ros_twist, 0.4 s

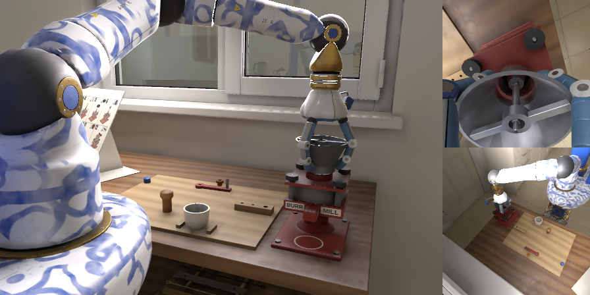R 504 -269 152, -1 0 -100, -81 -59 1, 56, tips 0 -37 146, 31 18 146, -31 18 146. Camera -244 -387 352, 89 41 -23, 42 -91 0

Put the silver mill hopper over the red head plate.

twist: {linear: {x: 0.000, y: -0.001, z: -0.021}, angular: {x: 0.00, y: 0.00, z: 0.00}}
gripper: {position: 0.042}
thumb: {thumb_x: 0.000, thumb_y: 0.000, thumb_z: 0.000}
index: {index_x: 0.000, index_y: 0.000, index_z: 0.000}
middle: {middle_x: 0.000, middle_y: 0.000, middle_z: 0.000}
